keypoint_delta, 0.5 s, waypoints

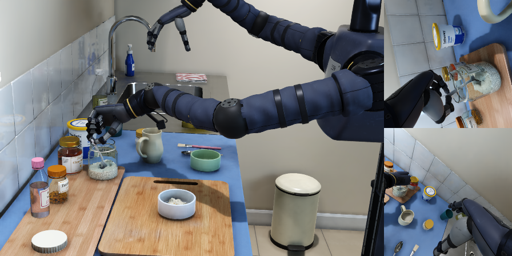R -60 284 1660, 0 100 0, -100 0 3, 96, tips 15 -12 123, 21 106 124, 4 106 125, -13 107 122, -28 104 102. L -258 511 1369, -53 60 -60, 73 -5 -69, 0, tips 18 -35 107, 19 -55 108, 6 -44 64, -10 -43 57, -21 -41 52. Camera 631, 1 32 95, 100 -4 0

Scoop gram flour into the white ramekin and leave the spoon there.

R500500500 L485477479525537524518536530t500495498i501504498m500499499r500500500l500499499
